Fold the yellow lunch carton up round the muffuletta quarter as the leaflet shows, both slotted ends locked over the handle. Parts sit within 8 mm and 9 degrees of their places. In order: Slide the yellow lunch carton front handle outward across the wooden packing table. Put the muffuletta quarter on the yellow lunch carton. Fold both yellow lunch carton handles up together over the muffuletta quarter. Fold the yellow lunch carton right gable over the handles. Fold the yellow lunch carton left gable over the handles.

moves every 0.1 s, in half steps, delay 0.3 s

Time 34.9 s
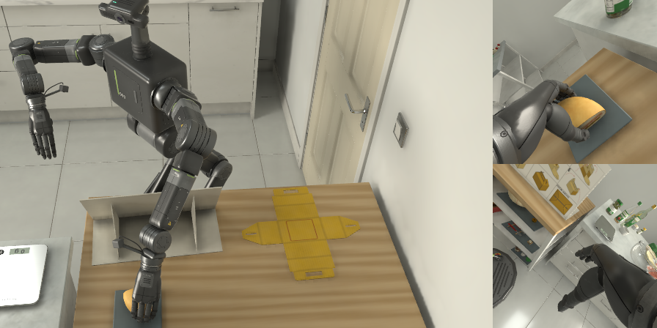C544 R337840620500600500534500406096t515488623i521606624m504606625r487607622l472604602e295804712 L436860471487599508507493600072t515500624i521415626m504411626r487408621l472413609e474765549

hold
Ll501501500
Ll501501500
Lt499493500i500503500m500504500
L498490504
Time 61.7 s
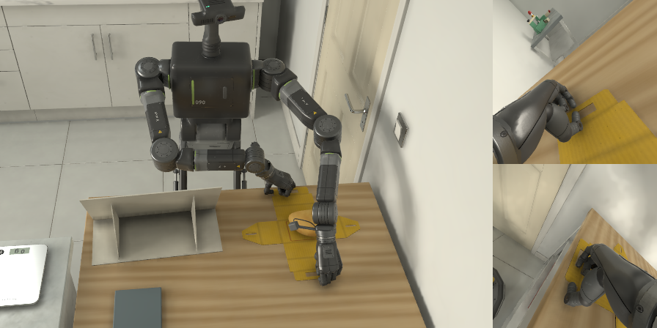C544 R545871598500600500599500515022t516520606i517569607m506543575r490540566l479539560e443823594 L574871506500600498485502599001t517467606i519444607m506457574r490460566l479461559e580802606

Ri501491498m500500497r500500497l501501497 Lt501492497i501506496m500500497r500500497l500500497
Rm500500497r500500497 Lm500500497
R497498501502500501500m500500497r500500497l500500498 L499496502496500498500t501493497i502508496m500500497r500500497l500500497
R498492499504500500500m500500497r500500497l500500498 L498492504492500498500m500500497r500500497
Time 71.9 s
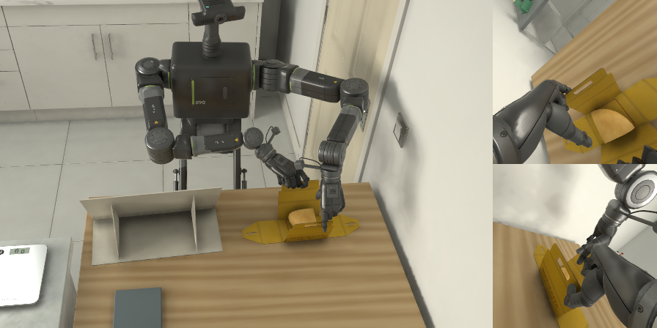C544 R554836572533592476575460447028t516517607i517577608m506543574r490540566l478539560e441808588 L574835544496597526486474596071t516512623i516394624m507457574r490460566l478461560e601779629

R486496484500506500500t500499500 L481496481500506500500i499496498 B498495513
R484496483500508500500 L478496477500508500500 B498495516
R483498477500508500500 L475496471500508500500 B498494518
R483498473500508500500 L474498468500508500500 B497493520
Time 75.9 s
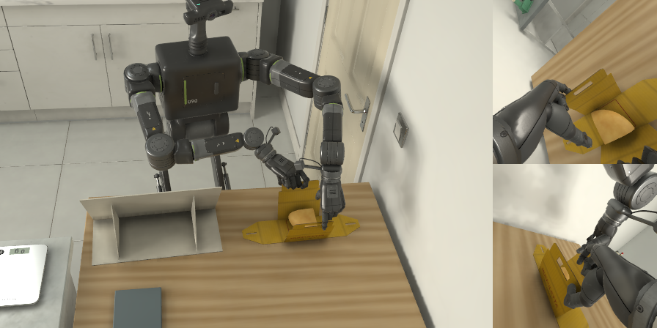C544 R554836571532592476575460447028t516517607i517577608m506543574r490540566l478539560e442808581 L574835544496597526486474595067t515512623i515404625m507457574r490460566l478461560e579780633

hold
hold
Rt499500500
Li500499500
hold
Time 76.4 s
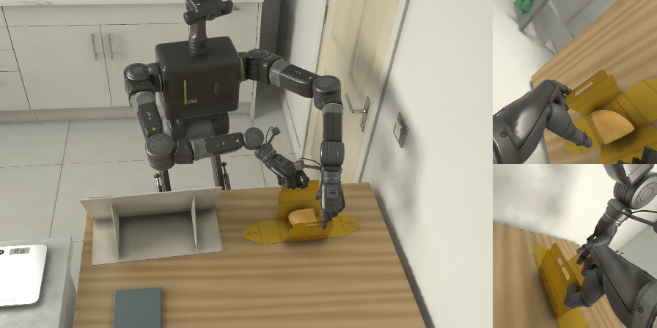C544 R554836571532592476575460447028t516517607i517577608m506543574r490540566l478539560e442808581 L574835544496597526486474596067t515512623i516404626m507457574r490460566l478461560e579780633

Li500499499
Li500499499
Li500498499
Li499498500
Li499500500
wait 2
Li500501500
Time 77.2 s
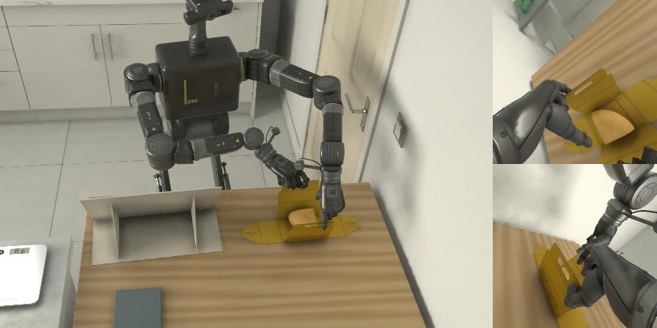C544 R554836571532592476575460447028t516517607i517577608m506543574r490540566l478539560e442808581 L574835544496597526486474595068t515512623i515401625m507457574r490460566l478461560e579780633

Rt500499500
Li501502501
Rt501500500
hold
R496496498 L496488512i500502500
R496492491499498497500 L494474528500498500500i500501500
R497488485 L493466544
R499490481497498496500t499500500 L492468550498498499500
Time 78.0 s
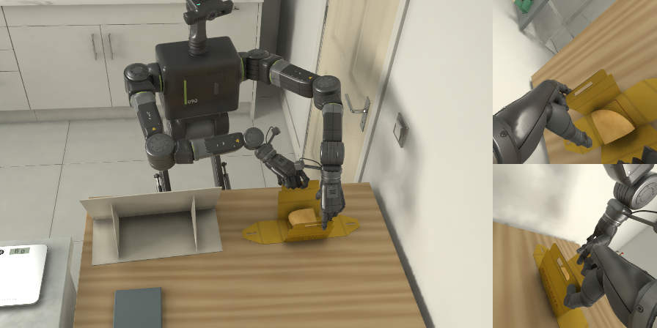C544 R554836571532592476575460447029t516516607i517577608m506543574r490540566l478539560e442808581 L574835544496597526486474596067t515512623i516404626m507457574r490460566l478461560e579780633

R501490480 L491480552
R501494476499500497500 L490488549496498500500
R501494476499500497500t499501500 L490500540485500499500
R500496475497500496500 L495508527473500495500
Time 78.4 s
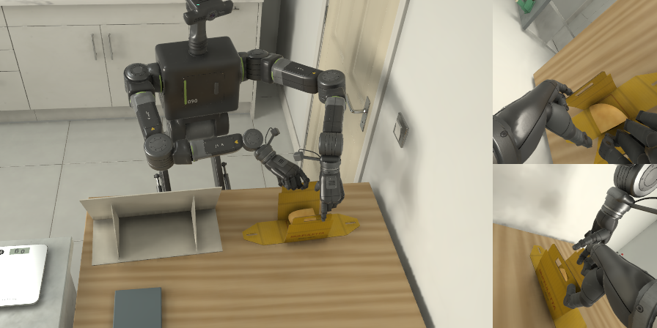C544 R554835569534591476575459448029t517516607i517577608m506543574r490540566l478539560e441808581 L573830551496597525484475595067t515512623i516404626m507457574r490460566l478461560e584777640

R499494484 L495516518464500495500e535510562
L495518513461500493500
Rt500500499 L494512511469500495500
L495506504483500498500
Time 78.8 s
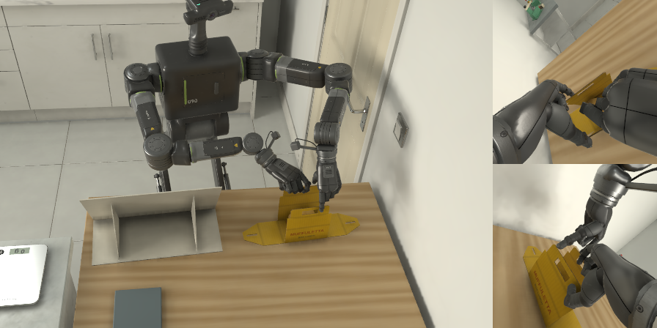C544 R555834564535590476574457448029t516517607i517577608m506543574r490540566l478539560e440808580 L572830558497598518484482597067t515512623i516404626m507457574r490460566l478461560e591777650

R497498501 Li499500500
hold
hold
Li501501500
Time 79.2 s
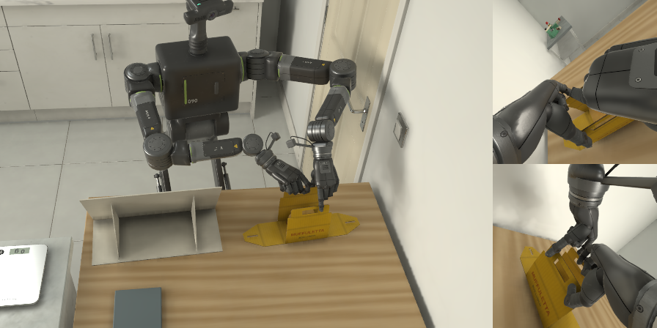C544 R555834563536590475574456449028t516517606i517577608m506543574r490540566l478539560e440807580 L572833559501600495483505598067t515512623i516404626m507457574r490460566l478461560e596780659

Rt500499500
hold
hold
hold
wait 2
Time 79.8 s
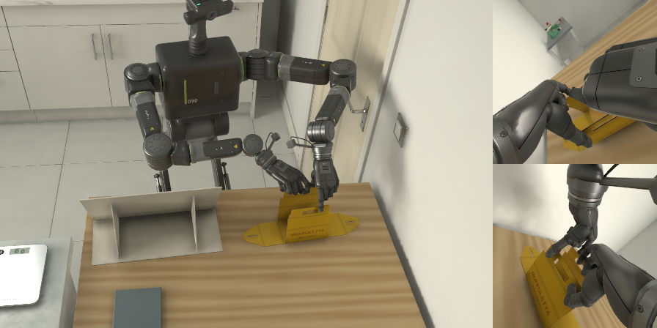C544 R555834563536590475574456449028t516517607i517577608m506543574r490540566l478539560e440808580 L572833559501600495483505598067t515512623i516404626m507457574r490460566l478461560e596780659

Li500502501
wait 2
L496498503
Rt499499500
Li500500499
Li500499499
Li500498499
hold
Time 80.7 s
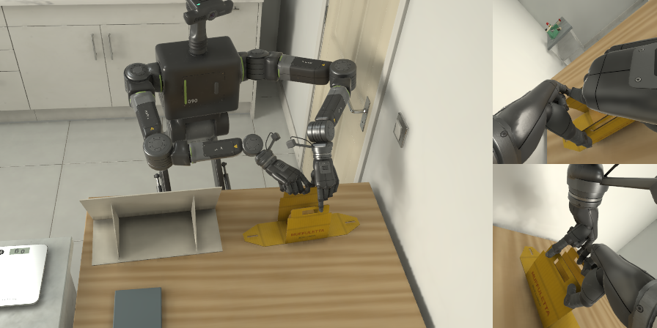C544 R555834563536590475574456449029t516517607i517577608m506543574r490540566l478539560e440808580 L572833559501600495483506598067t515512623i516405626m507457574r490460566l478461560e596780659

hold
Li500501501
Rt500501500 Li500502501
Li500503501
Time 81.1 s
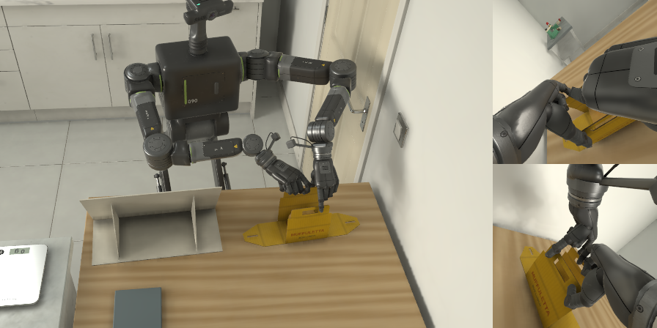C544 R555834563536590475574456449029t516516607i517577608m506543574r490540566l478539560e440808580 L572833559501600495483505598068t515512623i516402625m507457574r490460566l478461560e596780659

hold
hold
Rt500500499
hold
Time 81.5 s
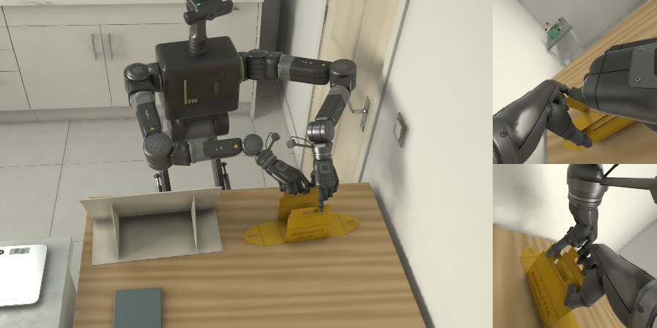C544 R555834563536590475574456449029t516517607i517577608m506543574r490540566l478539560e440808580 L572833559501600495483505598067t515512623i516403626m507457574r490460566l478461560e596780659

Li499500500
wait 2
Lt499498501i500501500
L499498502500500504500t499489501i500506500
L501498503498500508500t500484501i500498499
L504500502497498510500t500487500
L504500500497498510500t500495502i500506501l501500499
Rt500499500 L505502496499498511500t500481502i501527501m500500497r500500498l501499498
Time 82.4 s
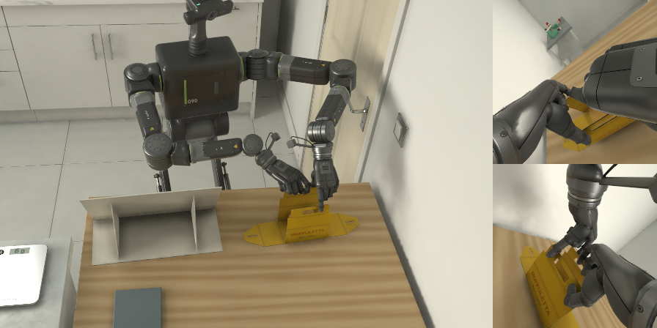C544 R555834563536590475574456449028t516517606i517577608m506543574r490540566l478539560e440808580 L572833559500600495483505598063t515509624i515405626m507457574r490460566l478461560e596780659

L505504496499498511500t502463498i503543497r500500497l501500497
L502506496497498510500t502458494i503537494m500500497r500500497l501500497
L501502498497498510500t503466490i503528491m500500497r500500497
L500500500497500510500t503469485i504527487m500500497r500500497l501500497
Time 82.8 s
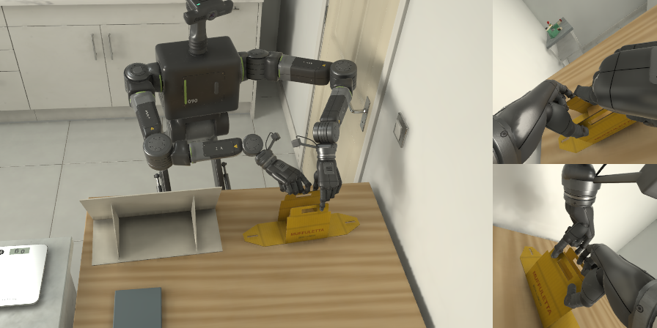C544 R555834563536590475574456449028t516517607i517577608m506543574r490540566l478539560e440808580 L573834558492599493482505598035t515488627i515421627m507457572r490460565l479461558e596781661

R493498501500502500500 L499502502499500511500t502480491i503520492m500500497r500500497
R477498497502514501500 L499502502499498511500t501490496i501513496m500500497r500500497l500500498
R458496494504528502500 L497502501497498510500t500496498i499507498m500500497r500499497l500500498
R446496492504538502500e492502498 L499504502497498510500t499499499i496504498m500500497l500499498
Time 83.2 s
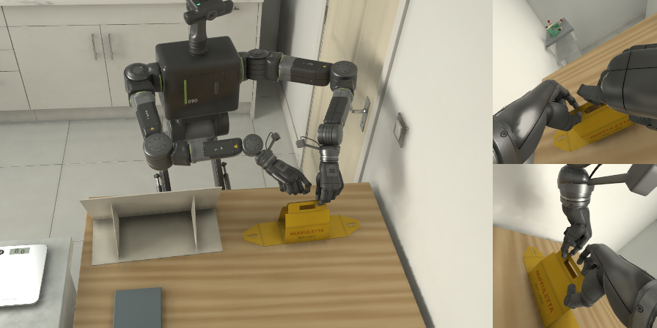C544 R555834563536590475574456449029t516517607i517577608m506543574r490540566l478539560e440808580 L573835558485599491481506598000t516462623i517442624m507457568r490460561l479461555e597783661

R443498488503540504500e495498497 L501508503499498511500t500501500i499501500r500499498
R446508483506538506500 L501508503t501501500i499500500m500499499r500499499
R449518477510536507500 L500510504t501502501i499499501m500499501r499498500l500499501
R451528472515536510500 L498510504t501503501m500500503r499499502
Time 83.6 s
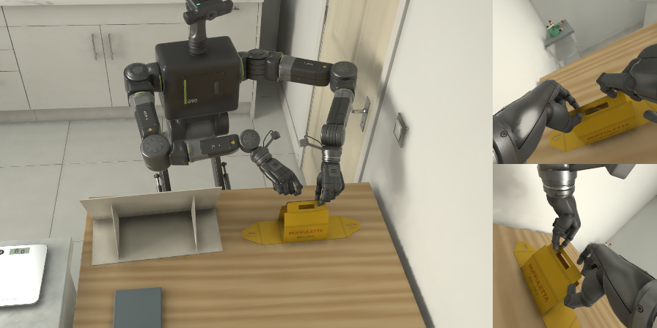C544 R547834561530591470563458435029t516517607i517577608m506543574r490540566l478539560e438809580 L573835557478597489479506598001t516465623i516442624m507456565r490460558l479460552e597785663

R452534468516534513500 L498510504i500499500m500500504r500500503l500500503
R452540468518532514500 L497508501t499502500m500500504r500501503
R450544467518530512500 L496508503m500500503r500501503l500501503
R451548472519524510500e491510500 L496508503m500500503r500501503
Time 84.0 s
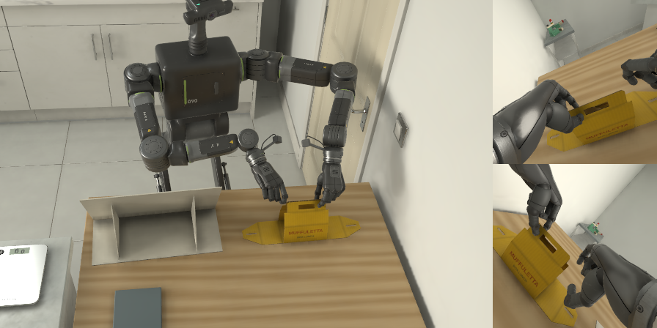C544 R537838556517594472547467418029t516517607i517577608m506543574r490540566l478539560e438810580 L573836558476596489478505597006t517468624i515439625m507456566r490458559l479459553e598786663

R453550477519518508500 Li499500500
R456550481517514507500 L496508503t499500500m499500502l501500501
R460546481517512507500 Lr500500501l501500501
R474530489511508506500 Lr500500501
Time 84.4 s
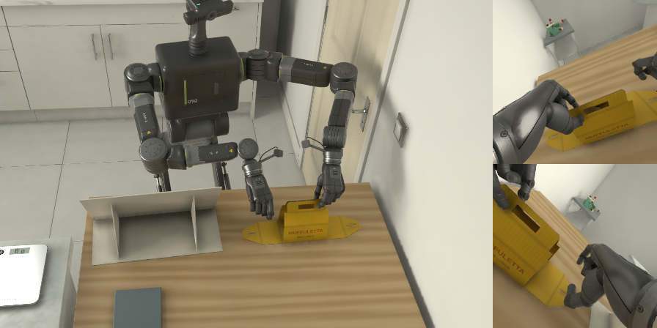C544 R527848550505598482533481407029t516517607i517577608m506543574r490540566l478539560e437812580 L573837558476596489478505597008t516471624i516439625m507456570r490460563l478460557e598786663

L499506502m500500501l500500501
Lr500500501
hold
hold
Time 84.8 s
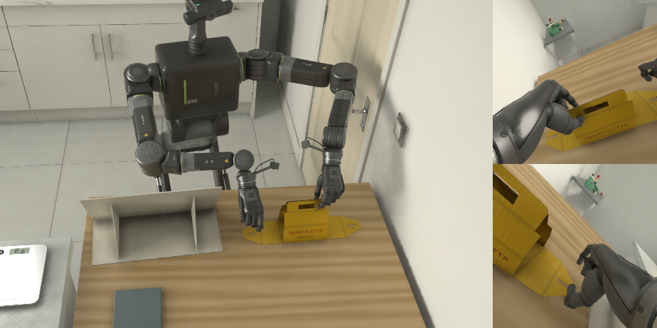C544 R520856548500600491526491404029t516517607i517577608m506543574r490540566l478539560e434815580 L573838558476596489478505597009t516471624i515438625m506456572r490460564l479460558e598786663

R493504501502502501500 L496506495506508501500t499495499i500503499
R487508500504504500500 L496508491511514501500t501480495i502514496m500500499r500500499l500500499
R483514498504506500500 L496510491509512500500t502471490i504522492m500500497r500500497l500500498
R483512498504506500500 L496512495t502473490
R485512499504506502500 L496512500t501475490i504521491m500500497r500500497l501499498
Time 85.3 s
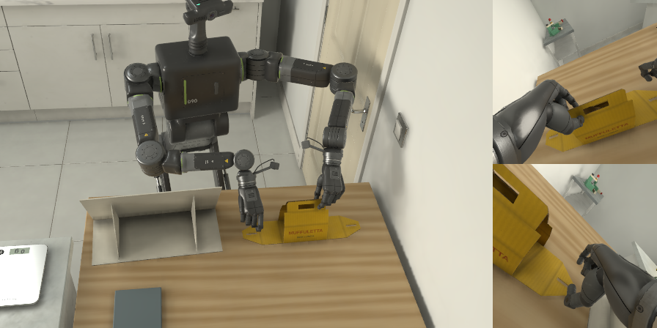C544 R520856548500600491526491404029t516517607i517577608m506543574r490540566l478539560e434815581 L573838557475596491480504598009t516472624i515438625m506456572r490460565l478460558e597786662

R485510499 L495510502t501477490i504521490m500500497l501499498
R485512499502504501500 L495508502t500477490i502522490m500500497r500499498l501499498
R484512501504506500500 L496506503t500478490i503522490r500499498l500500498
R484512501504506500500 L497504501t501478490i504522490
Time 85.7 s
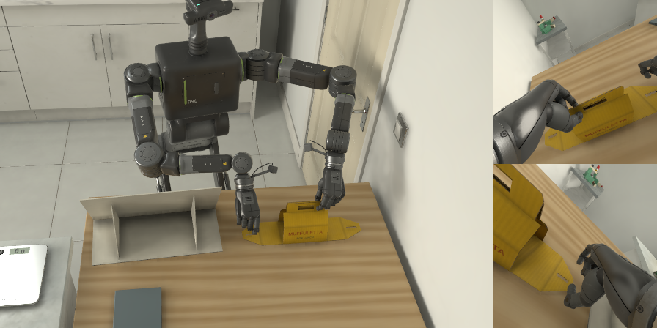C544 R518859547499600494522494403029t516517607i517577608m506543574r490540566l478539560e433817581 L573839556474597496485501599000t517463623i517443624m506456569r490460562l478460556e596787660

R484512501504506500500 L496506503t502477489i505523488m500499499r500499498l500500499
R485512499504506502500 L496514503t502475488i505524487
R485510499504506502500 L496522503t502474487i505525487l500499499
R488508498 L496530503t502474487i505526486m500500499e498504492
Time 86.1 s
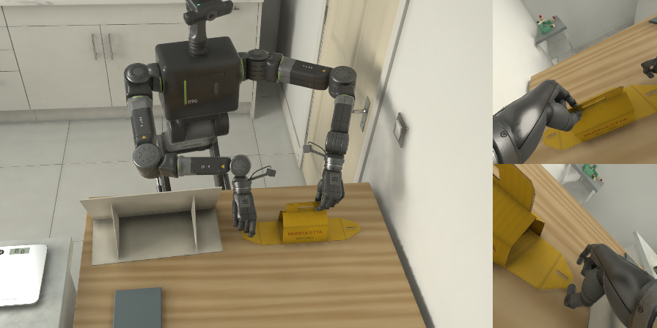C544 R515862547498600497519497402029t516517607i517577608m506543574r490540566l478539560e431819581 L573841556475597495485501599000t517459622i517446623m506456566r490459559l479459554e596787659

R492506498502502501500 L496538503t502473486i506527485
R496502498 L496538503
L496532503t502471485i506529483r499499499
L496522503t503471484i507530482m500500499l500500499
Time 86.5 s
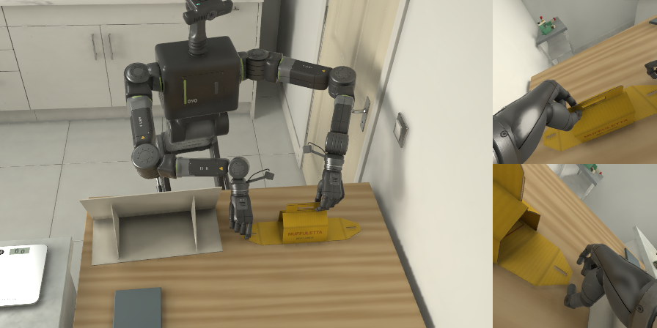C544 R512864547497600499515499401029t516517607i517577608m506543574r490540566l478539560e430820581 L573842556475597494485502599000t517459622i517447623m506455565r490458558l478459552e596788659

hold
L496508503t503470483i507532480r500500499
Lt503469482i508533479m500500499
hold
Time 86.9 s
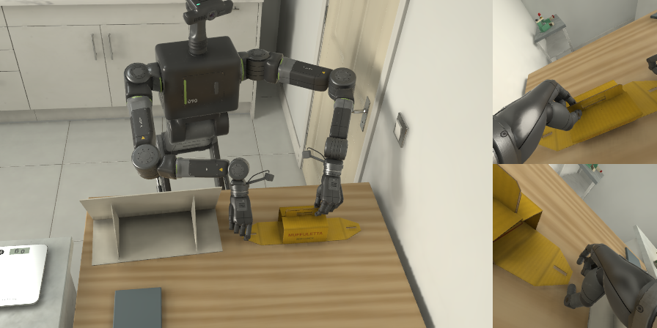C544 R512865547497600500515500401029t516517607i517577608m506543574r490540566l478539560e430820581 L573847556475597495485501599000t517458622i517446624m506455564r490457557l478458552e596789659

hold
R497510501501502498500t500499501i499501500 L496508503498500499500
R496520500501504498500 L497510501492500498500
R494526499501506498500t500499500 L497512501489500499500
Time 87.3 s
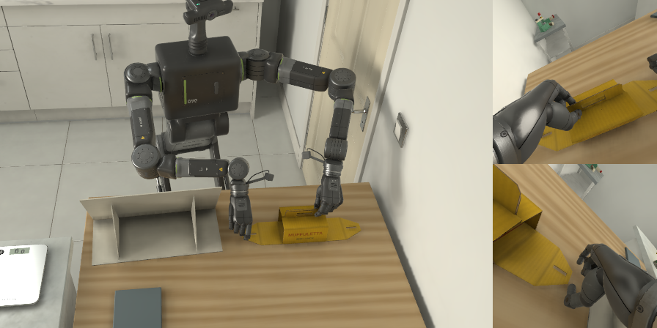C544 R512865547497600500515500401029t516517607i517577608m506543574r490540566l478539560e430820581 L573848556475597495485501599000t517458621i517446624m506455563r490457556l478459551e596789659

R496522500e501506503 L497510501488500498500
R497518501 L498510499488500498500
R499514502 L497512501489500499500
R502508501 L497510501494500499500t502471484i508534478r500499499
